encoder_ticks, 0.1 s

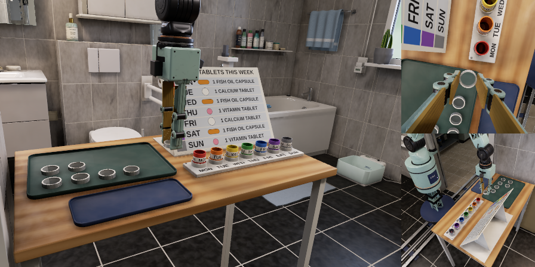R joints -1 41 112 0 26 -89, 745 19 97, 1 0 -100, -100 0 -1, 41. Torso joints 151. Camera 52 356 356, 81 -50 -30, -51 -86 6
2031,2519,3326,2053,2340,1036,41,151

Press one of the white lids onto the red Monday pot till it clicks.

2072,2511,3342,2047,2339,1002,31,151
